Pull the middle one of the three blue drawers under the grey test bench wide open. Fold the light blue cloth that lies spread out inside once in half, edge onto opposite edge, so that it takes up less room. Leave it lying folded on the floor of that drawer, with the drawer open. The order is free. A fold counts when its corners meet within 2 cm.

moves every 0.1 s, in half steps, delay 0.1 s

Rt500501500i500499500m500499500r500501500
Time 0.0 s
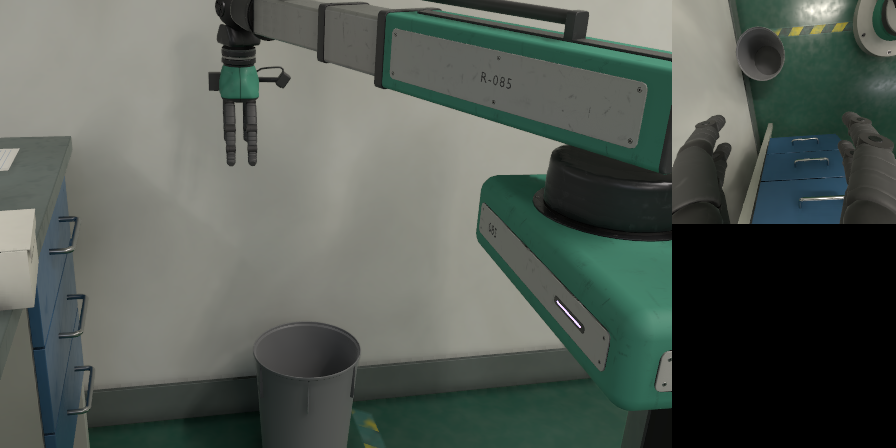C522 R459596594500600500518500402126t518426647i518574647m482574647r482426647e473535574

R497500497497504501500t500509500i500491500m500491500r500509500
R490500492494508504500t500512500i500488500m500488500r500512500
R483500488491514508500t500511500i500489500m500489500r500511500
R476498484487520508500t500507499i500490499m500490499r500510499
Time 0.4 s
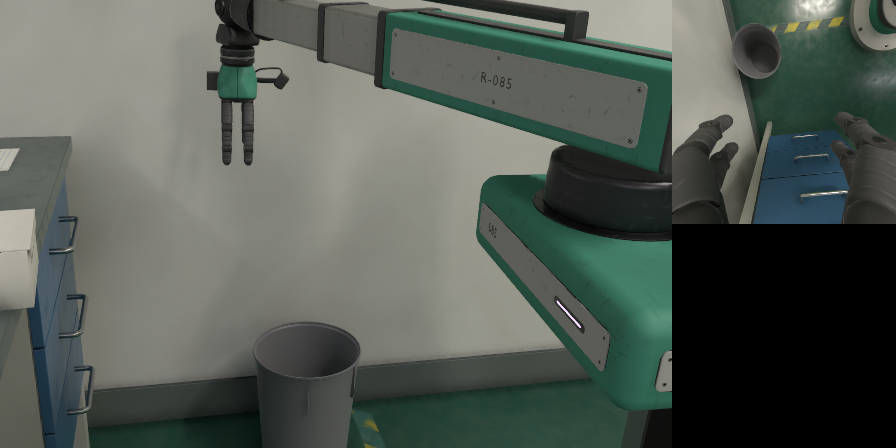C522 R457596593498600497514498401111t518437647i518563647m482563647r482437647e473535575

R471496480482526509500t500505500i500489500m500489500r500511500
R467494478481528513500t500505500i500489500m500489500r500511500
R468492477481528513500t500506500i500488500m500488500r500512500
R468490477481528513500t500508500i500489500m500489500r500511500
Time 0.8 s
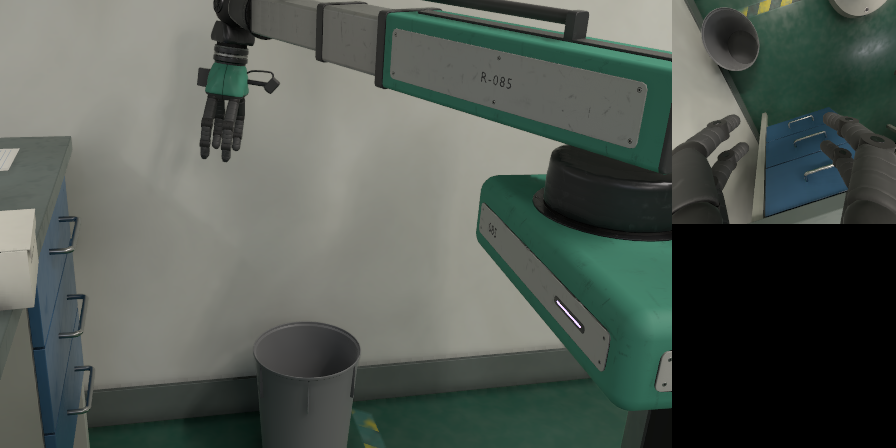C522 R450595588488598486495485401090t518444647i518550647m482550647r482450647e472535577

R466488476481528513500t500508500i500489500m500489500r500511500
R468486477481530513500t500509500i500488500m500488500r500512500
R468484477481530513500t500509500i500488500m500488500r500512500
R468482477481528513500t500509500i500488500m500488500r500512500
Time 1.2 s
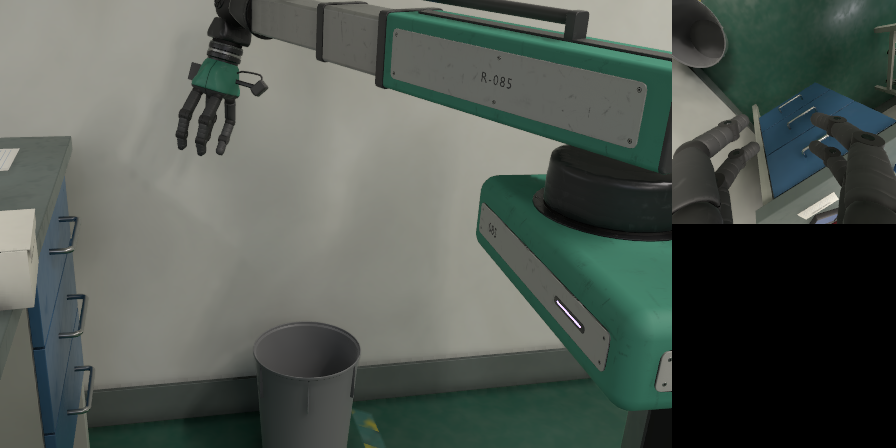C522 R442593583475594476476470408065t518455647i518536647m482536647r482464647e472535577

R468482475481528513500t500511500i500495500m500495500r500505500
R468480475481528513500t500512500i500495500m500495500r500505500
R466478474480528515500t500508500i500499500m500499500r500501500
R466476476480528515500t500507498i500485496m500485496r500515496
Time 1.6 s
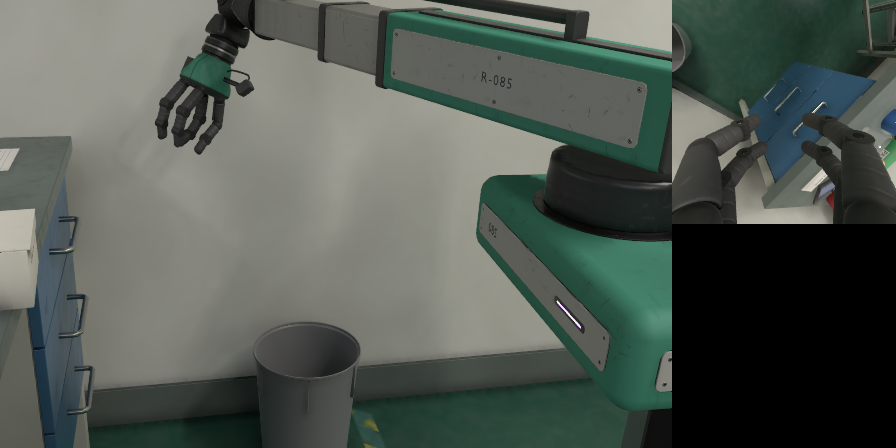C522 R435588577460587470460454420043t518469647i518528647m482528647r482472647e474535576

R468476477481528513500t500504500i500499500m500499500r500501500
R468476475481528513500t500508499i500491498m500491498r500509498
R468474475481530513500t500501500i500506501m500506501r500494501
R466472474481530513500t500499501
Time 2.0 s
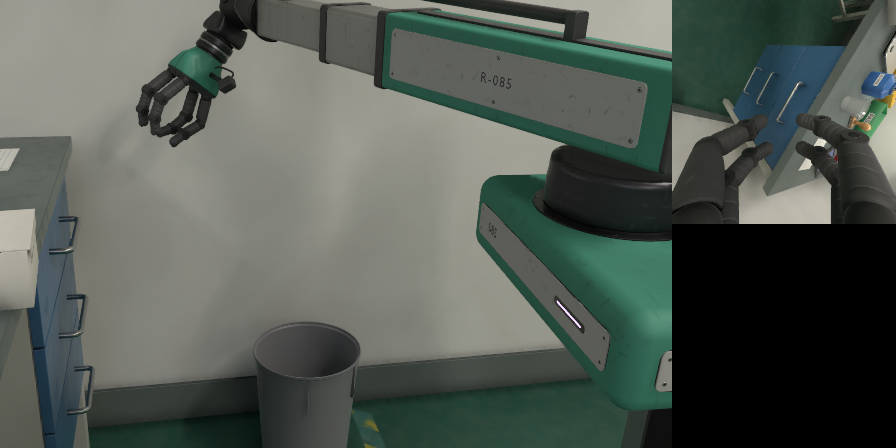C522 R427583572446578468450440438028t518476646i518520645m482520645r482480645e475535572

R466472474481528513500t500497501i500506501m500506501r500494501
R466472474481528513500
R466470474481528513500
R467470472483528513500
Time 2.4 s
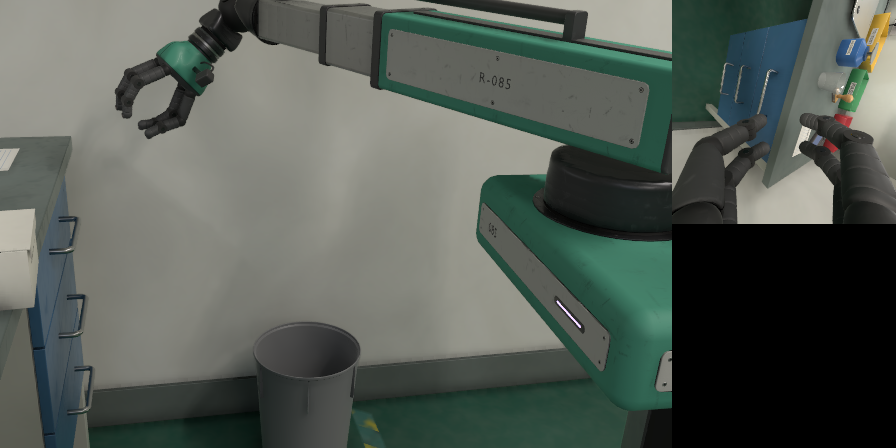C522 R419577566432568471445427460036t518474647i518526646m482526646r482474646e476535565

R468472475483528513500
R470472475483526513500
R475478479486522510500
R484484486489516507500
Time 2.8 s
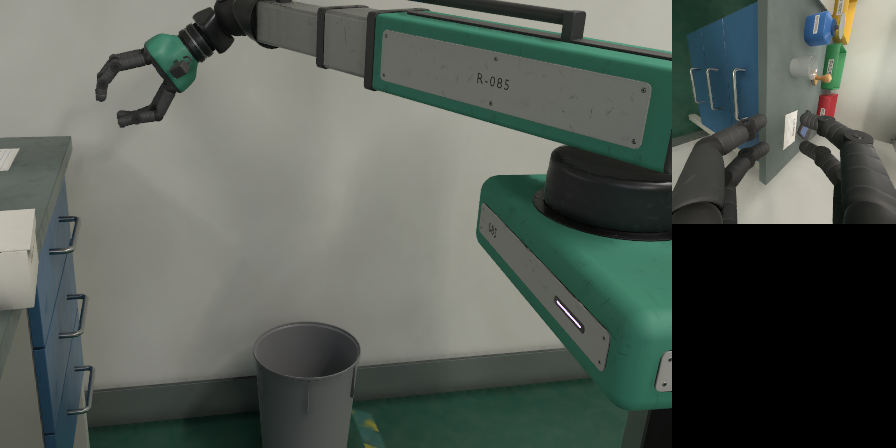C522 R412570561421558478446418481036t518474647i518526646m482526646r482474646e477535556

R490490492494510504500
R495496496
hold
hold
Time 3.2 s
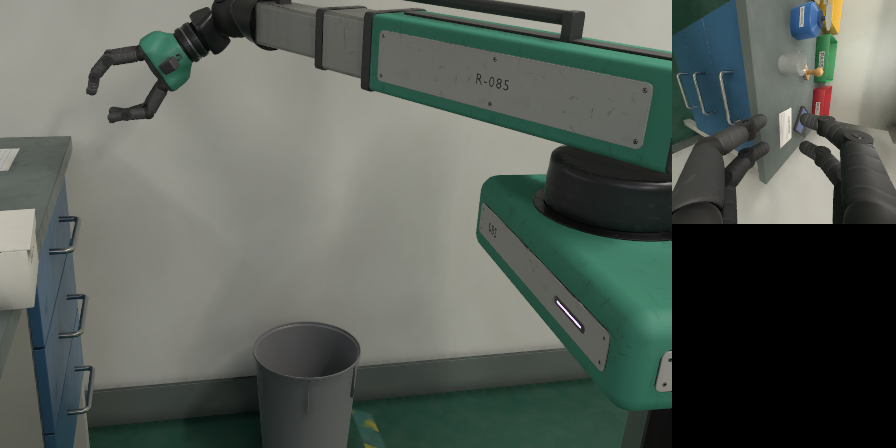C522 R410569559418555481447416487036t518474647i518526646m482526646r482474646e477535552

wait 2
R500506500e501506503
R500514500e499516502
R500522500e501524503
R500528500e501530503
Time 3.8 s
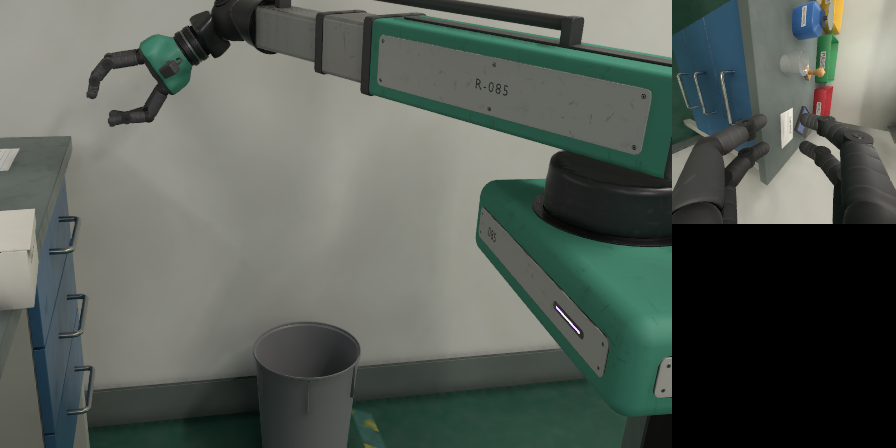C522 R410571559418555481447416487036t518474647i518526646m482526646r482474646e476536552

R500534500e499536502
R500540500e499538502
R500548500e497542501
R500554500e496544501
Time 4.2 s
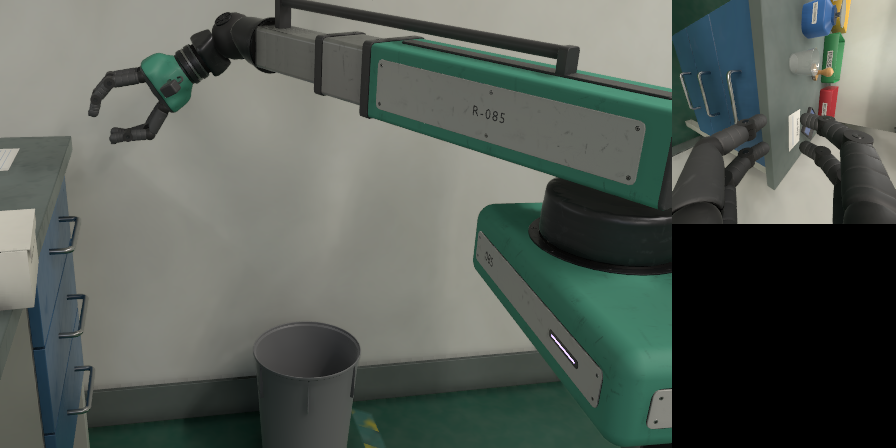C522 R410579559419555481447416487036t518474647i518526646m482526646r482474646e476544552

R500554500497500501500e497544501
R500550500e499544502
R500548500e500544500
R500550500e500544500
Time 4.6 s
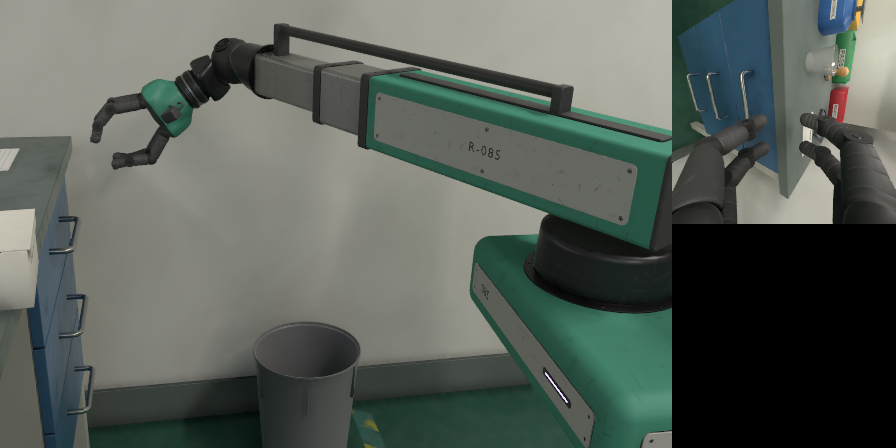C522 R410589559419556481446417488036t518474647i518526646m482526646r482474646e476554552

R500550500e500544500
R500552500e498544499
R500550500e498544499
R500550500e500544500
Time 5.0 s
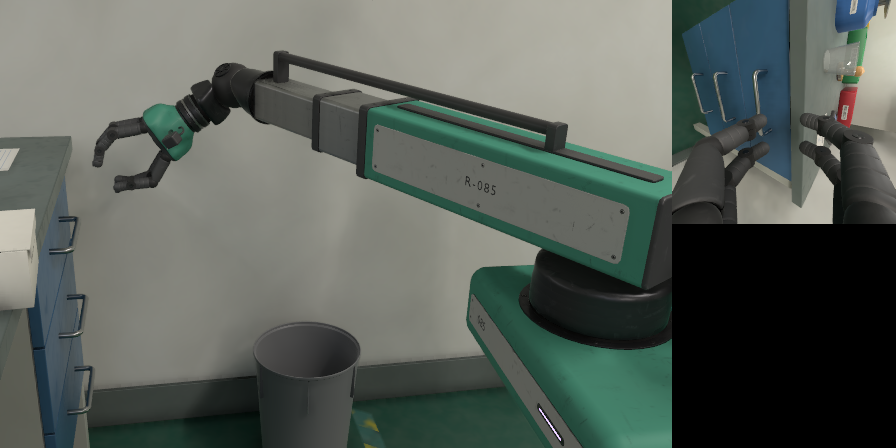C522 R410599559420556481445417487036t518474647i518526646m482526646r482474646e476564552

R500550500e500544500
R500550500e500544500
R500548500e500544500
R500548500e500544500
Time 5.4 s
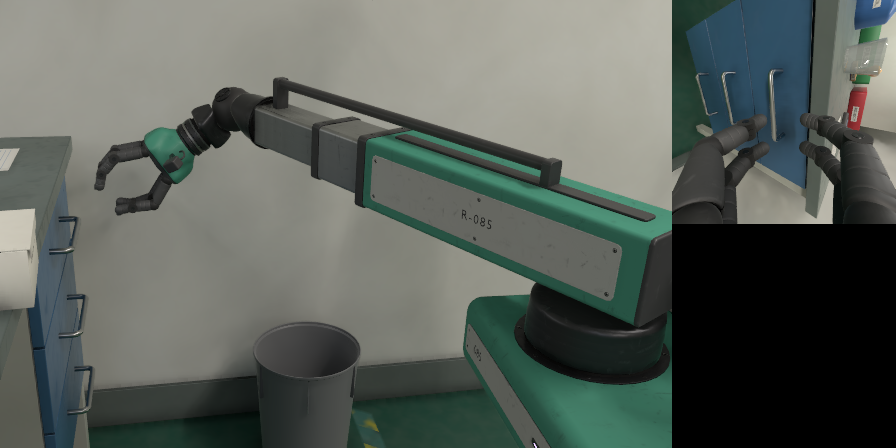C522 R410609559419556481445417488036t518474647i518526646m482526646r482474646e476574552

R500550500e500544500
R500550500e498544499
R500552500e498544499
R500552500e498544499
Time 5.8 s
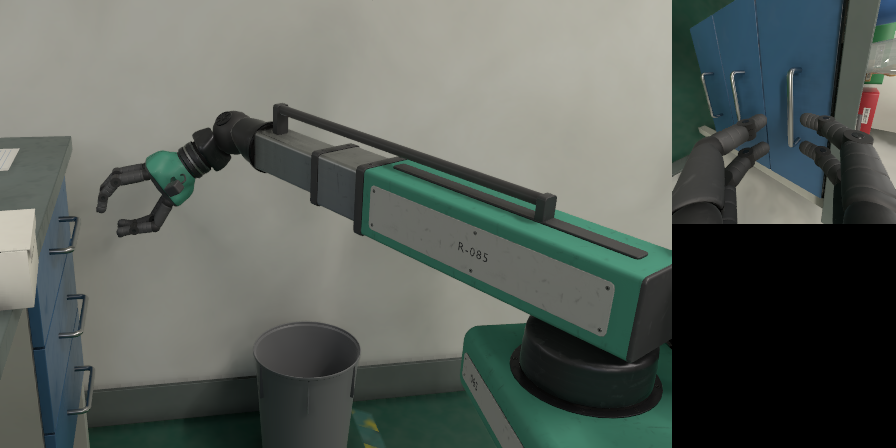C522 R410619559419556481445417488036t518474647i518526646m482526646r482474646e476584552

R500550500e500544500
R500550500e500544500
R500550500e500544500
R500548500e500544500
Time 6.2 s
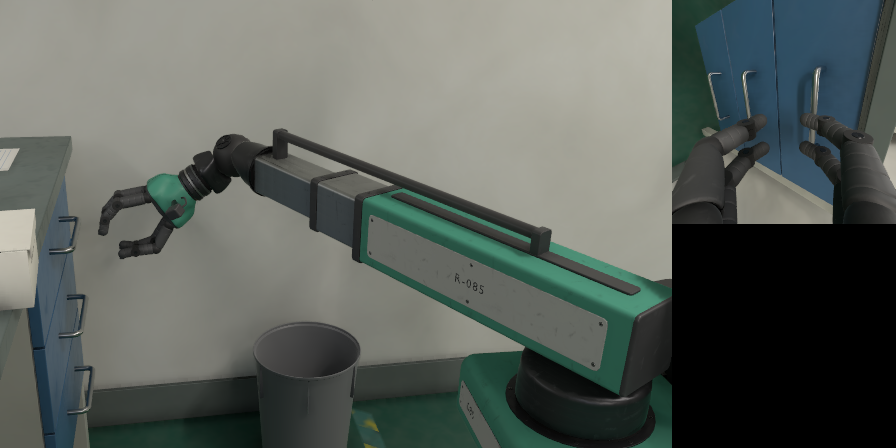C522 R410629559420556481445417487036t518474647i518526646m482526646r482474646e476594552

R500548500e500544500
R500550500e500544500
R500550500e500544500
R500550500e500544500
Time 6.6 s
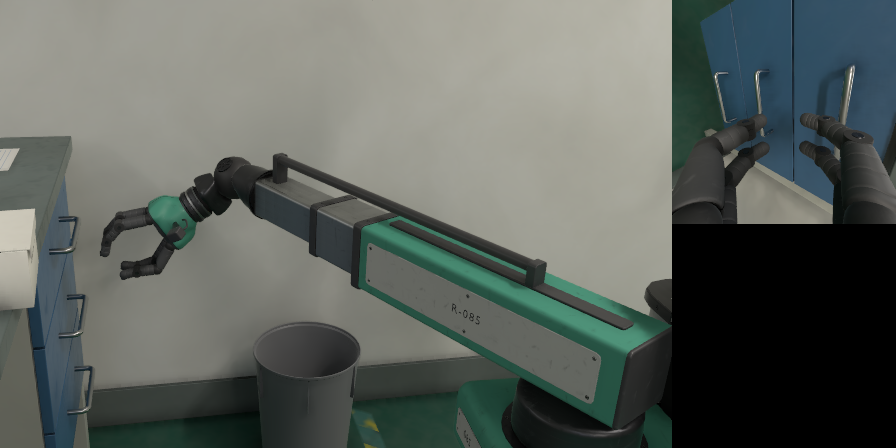C522 R410639559419556481445417488036t518474647i518526646m482526646r482474646e476604552

R500550500e500544500
R500550500e500544500
R500550500e500544500
R500550500e500544500
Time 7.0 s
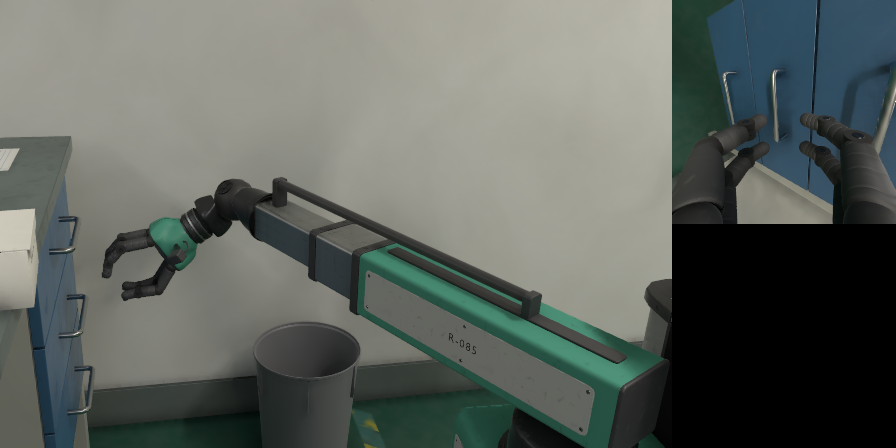C522 R410649559419556481445417488036t518474647i518526646m482526646r482474646e476614552

R500548500e500542500
R500542500e502544501
R500534500e504542499
R500526500e502530501
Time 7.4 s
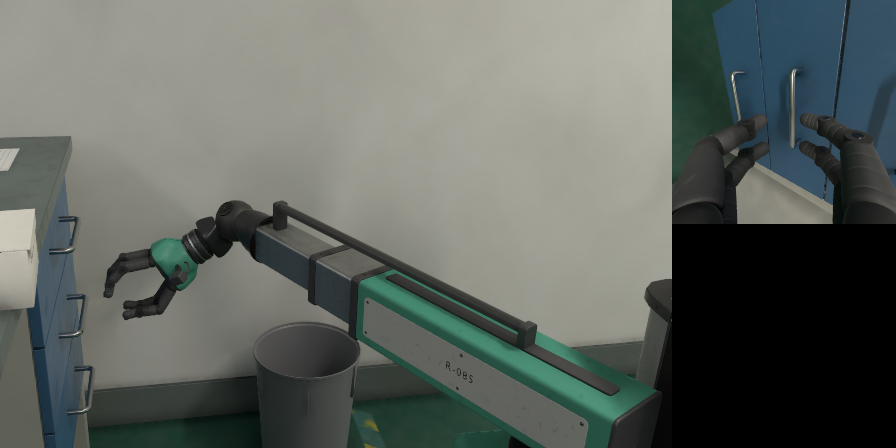C522 R410659559419555481447416488036t518474647i518526646m482526646r482474646e476624552

R500518500e500518500
R500510500e500510500
hold
hold
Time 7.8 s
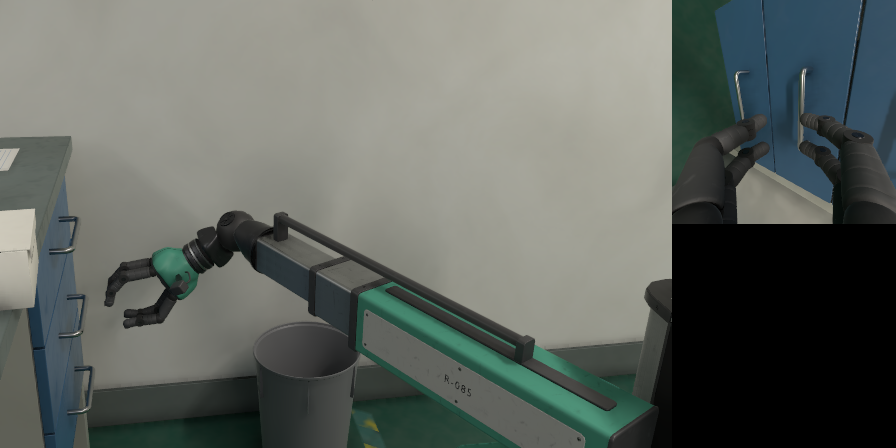C522 R410662559418554481447416488036t518474647i518526646m482526646r482474646e477628552

R487502496501500498500t500502500i500499500m500499500r500501500
R471506492501500496500t500503499i500496499m500496499r500504499
R455508489502500494500t500507498i500490498m500490498r500510498
R446510486502500494500t500500501i500500501m500500501r500500501
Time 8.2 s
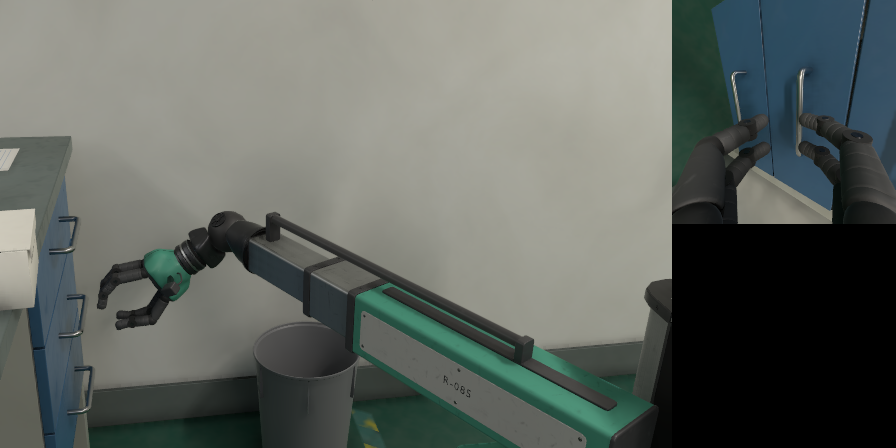C522 R406663558419556481445417487032t518476646i518524646m482524646r482476646e473628551

R448510485502500494500t500498501i500503501m500503501r500497501
R458508488501500496500
R468506489501500496500
R477504494
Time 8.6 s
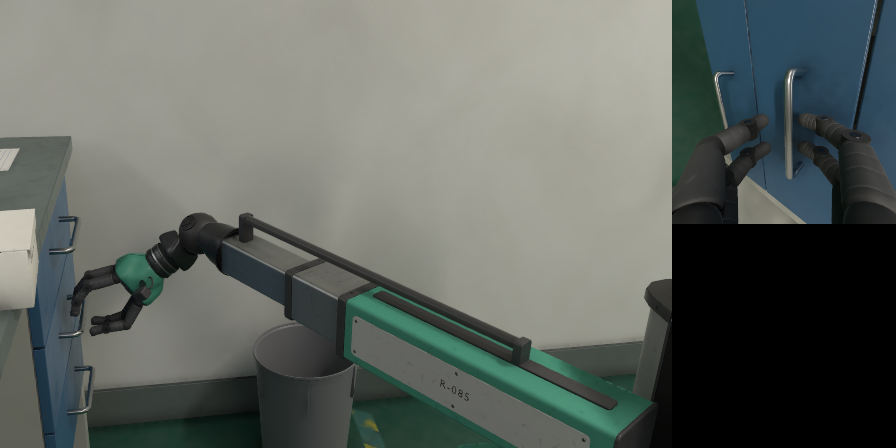C522 R395665555422559482442419486033t518476647i518524646m482524646r482476646e462628549

R487502496
hold
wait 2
Rt500506500i500495500m500495500r500505500
hold
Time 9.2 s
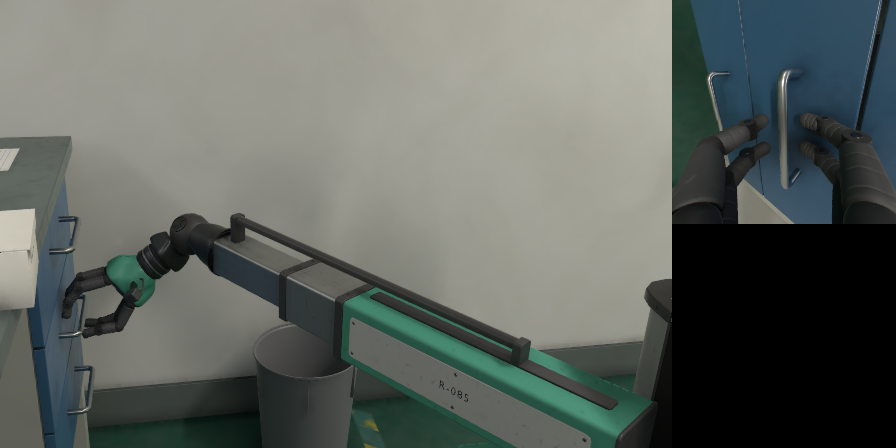C522 R393665554422560482442420486033t518475647i518525647m482525647r482475646e459628548

Rt500506500i500495500m500495500r500505500
Rt500506500i500495500m500495500r500505500
Rt500505500i500495500m500495500r500505500
Rt500506500i500495500m500495500r500505500
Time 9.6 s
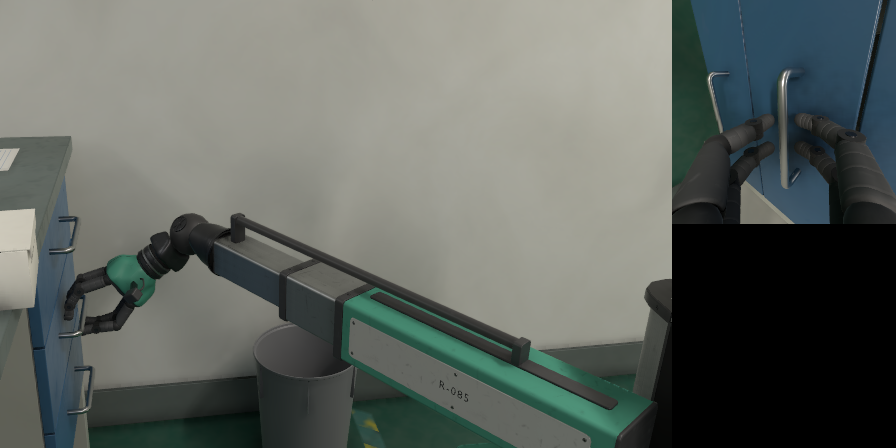C522 R393665554422560482442420486020t518483647i518519647m482519647r482481647e459628548

Rt500505500i500495500m500495500r500505500
Rt500505500i500495500m500495500r500505500
Rt500505500i500495500m500495500r500505500
Rt500505500i500495500m500495500r500505500
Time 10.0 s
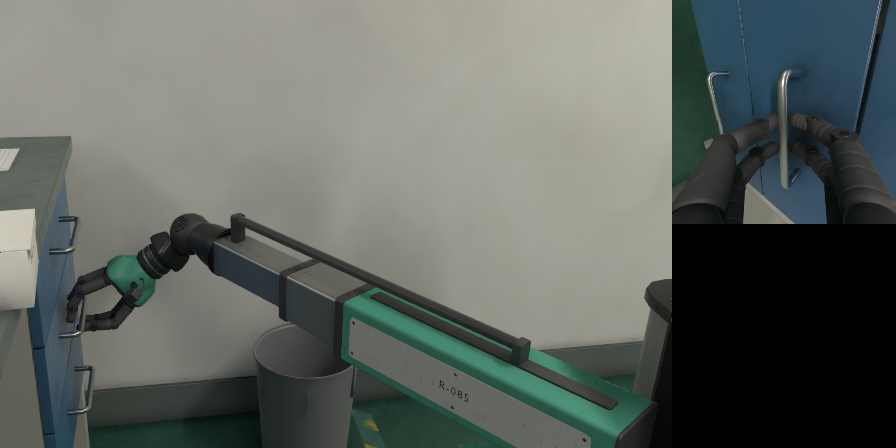C522 R393665554422560482442420486007t518490647i518513647m482513647r482487647e459628548

Rt500504500i500495500m500495500r500505500
Rt500501500i500495500m500495500r500505500
Rt500504498i500496498m500496498r500504498
Rt500513493i500483491m500484491r500516491
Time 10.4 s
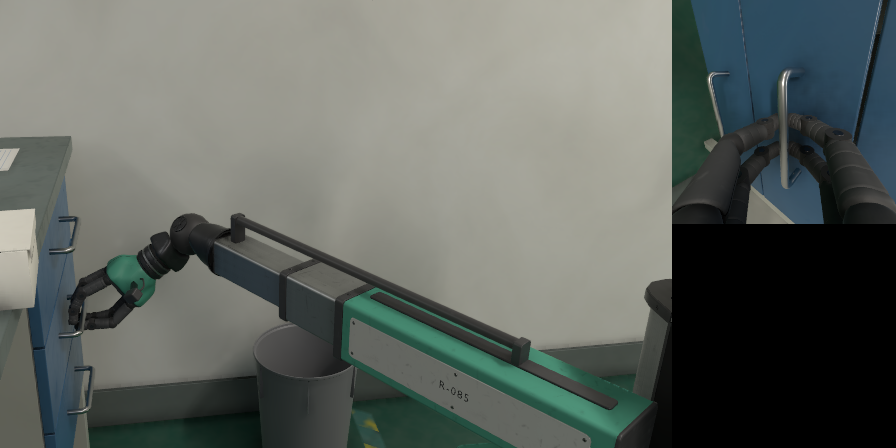C522 R393665554422560482442420486000t518494647i518508647m482507647r482493647e459628548

Rt500515492i500481490m500482490r500518490
Rt500525485i500469479m500470480r500529481
Rt500529480i500464472m500466474r500534474
Rm500467475
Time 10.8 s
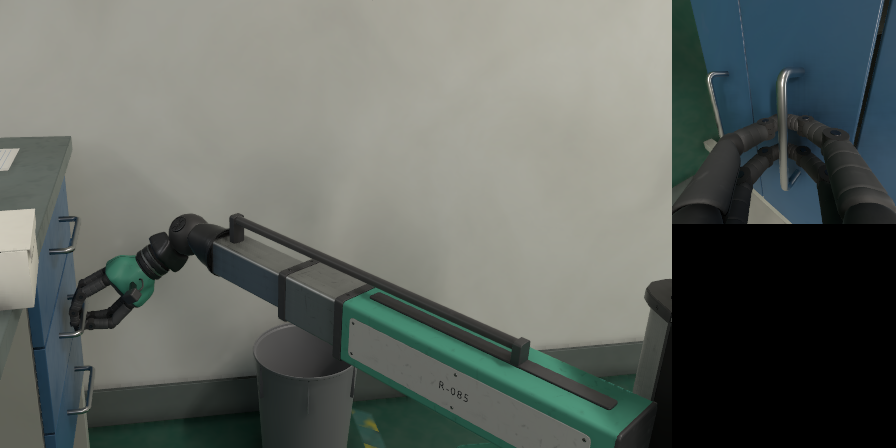C522 R393666554422560482442420486000t518495646i518504645m482503644r482496645e459629548

Rt500530480m500466474r500536473
hold
Rm500465473r500536472
hold
R509498503
R523498506
R541500510
R559500513
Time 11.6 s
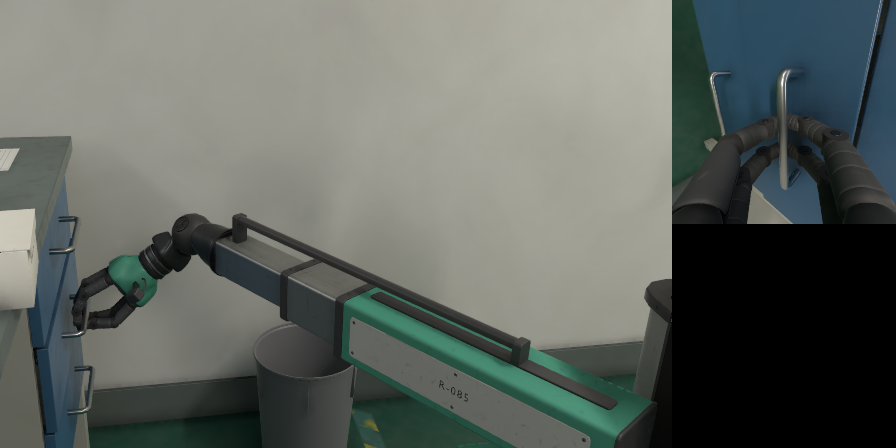C522 R394665555422560482442420486000t518495646i518504645m482504645r482495645e461628549

R577500517
R592498522
R600500523
R602500523
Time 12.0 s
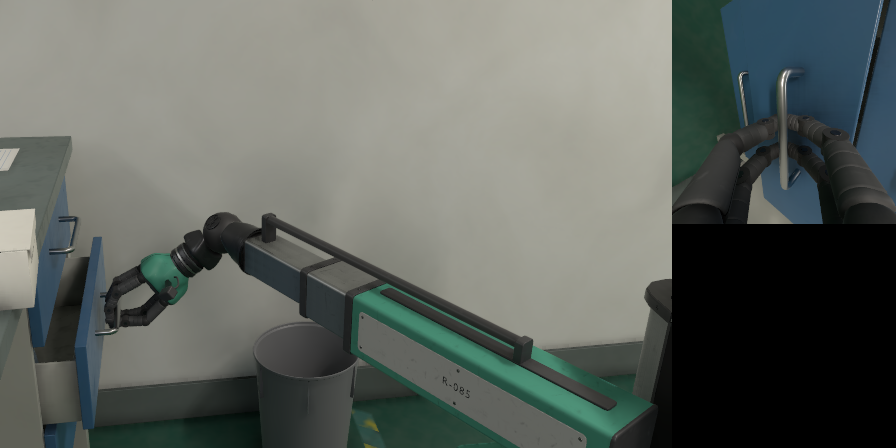C522 R409665558422560482442420486000t518495646i518504645m482504645r482495645e474628551

R602500523
R600500523
R600500523
R602500523
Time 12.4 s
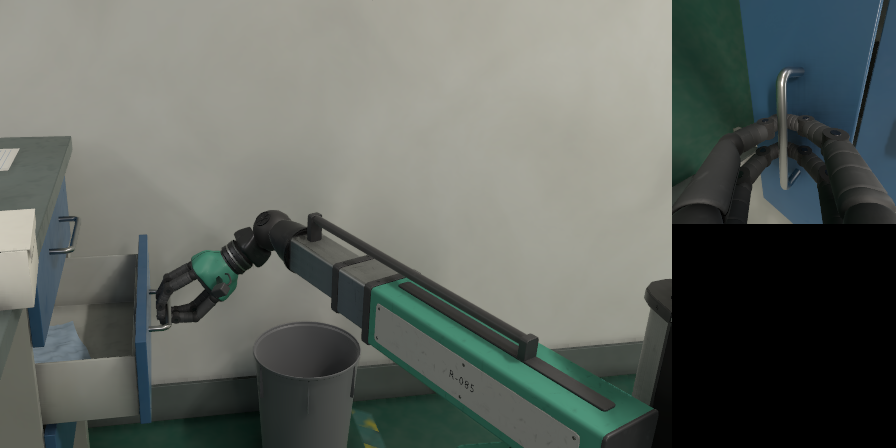C522 R431665563422560482442420486000t518495646i518504645m482504645r482495645e493628554

R602500522
R601500521
R598500522
R598500522
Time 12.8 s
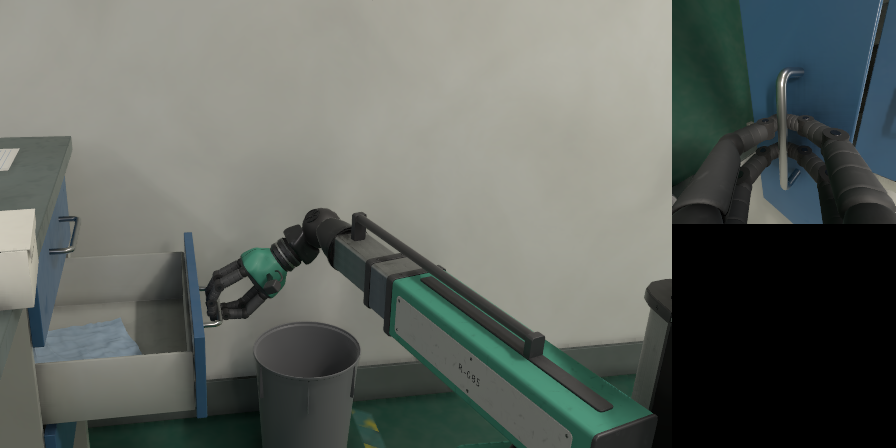C522 R452665568422560482442420486000t518495647i518504644m482504645r482495645e512628557

R597500520
R589500519
R571500515
R554500510
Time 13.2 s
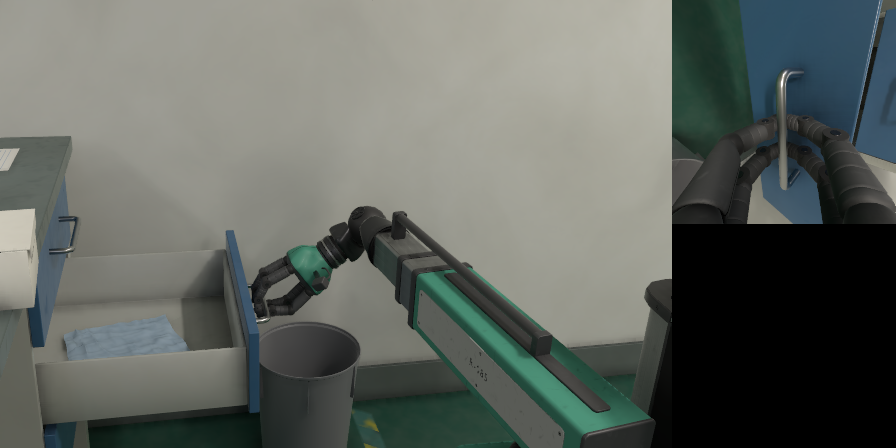C522 R472665573422560482442420486000t518495647i518504644m482504645r482495645e529628561

R534500505
hold
R504500499
hold
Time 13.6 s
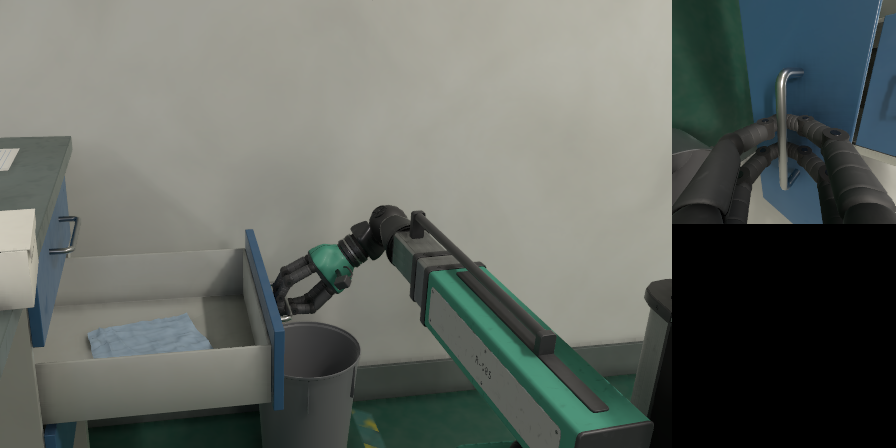C522 R480665575422560482442420486000t518495647i518504644m482504645r482495645e536628562

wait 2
Rt500516492i500482490m500481490r500520489
R501500498t500499500i500503502m500502502r500499501
Rt500491500i500512502m500512502r500490501
Rt500483499i500519501m500523501r500479501
Rt500483500i500517501m500522501r500477500
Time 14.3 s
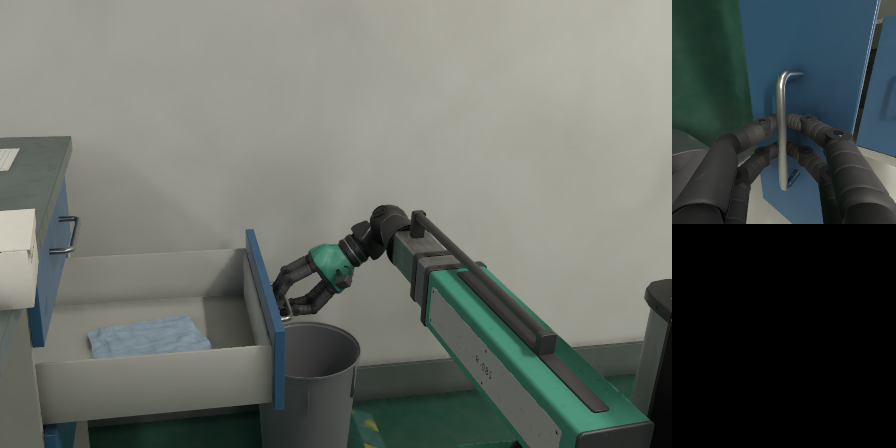C522 R480665575422560482442420486006t518489647i518510646m482509646r482490646e536628562

Rt500490500i500511500m500512500r500487500
Ri500505500r500496500
hold
hold
hold
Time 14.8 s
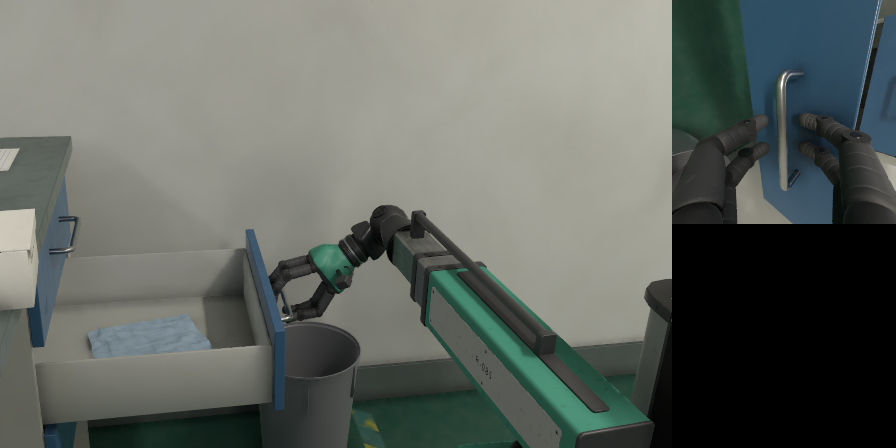C522 R480665575422560482442420486033t518475647i518524646m482525646r482474646e536628562

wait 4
R504498501m500500501
R512492502499500504500i500501501
R518486504497500508500i500501500
R521480505496500511500
R525472506497500516500
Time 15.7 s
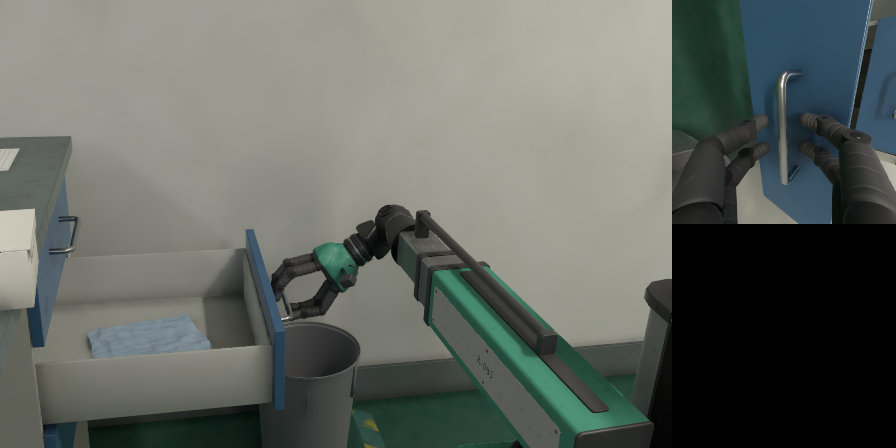C522 R482664575420557481444418487034t518475647i518525647m482525647r482474646e538628563

R527464507496500520500
R523462506496500520500
R518468504497500516500
R512480502496500511500
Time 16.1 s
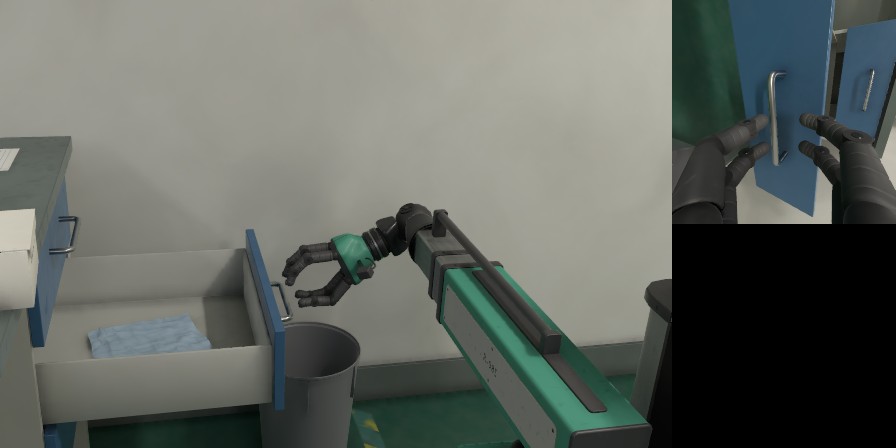C522 R487656576413545480456411490034t518475647i518525646m482525647r482474646e546628564

R504490501
hold
R500500500
hold
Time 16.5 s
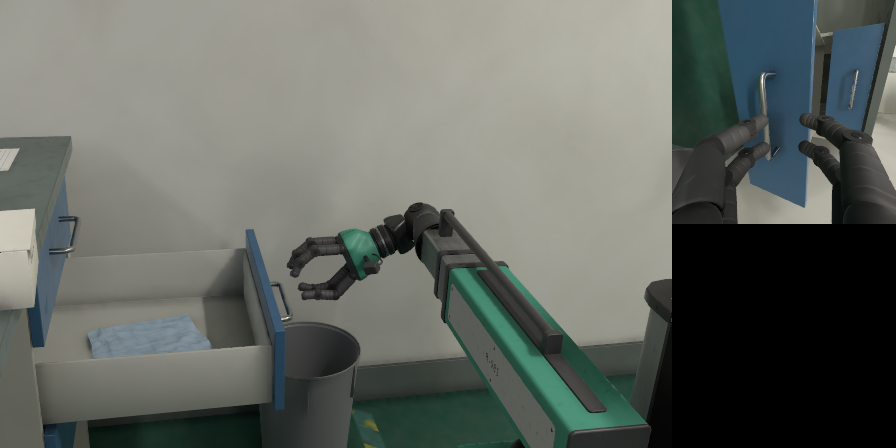C522 R489653577411540479461409491034t518475647i518525646m482525647r482474646e549628565

R500496500
R500484500e501484498
R500468500e501468498
R500454500e501458498
R500444500e503456499
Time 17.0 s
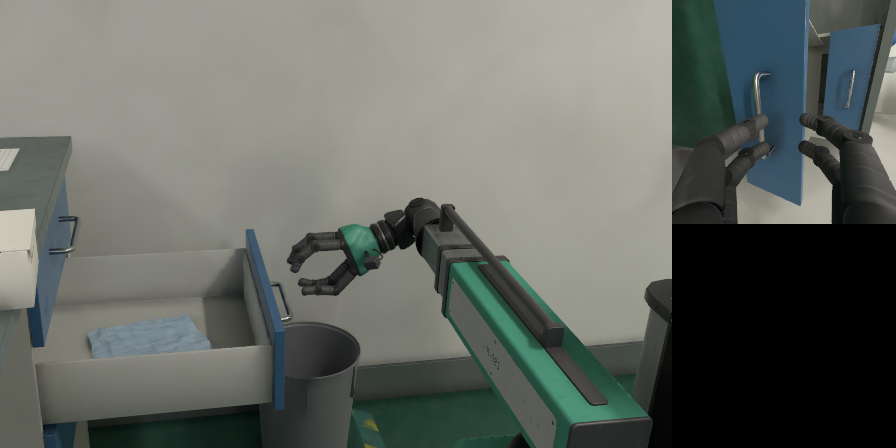C522 R489650577411540479461409491034t518475647i518525646m482525647r482474646e549625565

R500446500e503456499
R500450500e501456498
R500450500e501458498
R500454500e501458498
